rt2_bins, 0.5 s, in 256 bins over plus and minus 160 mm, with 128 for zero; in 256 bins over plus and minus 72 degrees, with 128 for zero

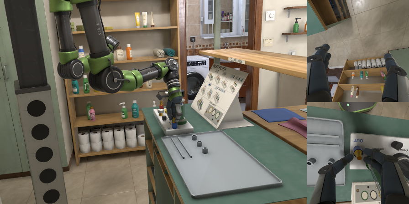R 453 -150 940, 2 9 -100, 12 99 9, 23, tips 0 -19 144, 12 21 146, -12 21 146. L 344 461 1051, 17 10 -98, -78 62 -7, 126, tips 0 75 145, 12 -74 147, -12 -74 147. Base. Camera -161 -1171 1345, 43 86 -26, 89 -46 -5

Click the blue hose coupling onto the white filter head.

0 105 130 197 135 106 126 196 128 125 129 128 129 129 128 129 129 128 128 128 128 128 128 0 128 128 128 128 128 128 128 128 128 128 128 128
